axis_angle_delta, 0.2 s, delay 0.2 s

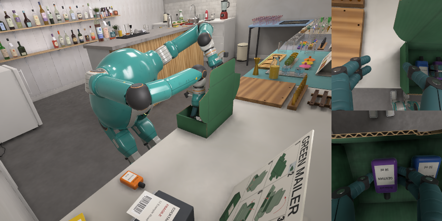R 479 23 822, 0 0 -100, 4 100 0, 44, tips 0 -33 145, 12 27 147, -12 27 147. L 494 246 945, 50 -3 -87, -4 -100 1, 65, tips 0 41 145, 12 -41 147, -12 -40 147. Base. Camera 915 -679 1326, -60 65 -47, 77 63 -11

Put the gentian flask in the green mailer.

right position: 0.0 -0.1 0.1; gripper: 2.9; thumb: 0.0 0.3 0.0; index: 0.0 -0.3 -0.1; middle: 0.0 -0.2 0.0
left gripper: 6.5; thumb: 0.0 0.0 0.0; index: 0.0 0.0 0.0; middle: 0.0 0.0 0.0
base: 0.0 0.0 0.0
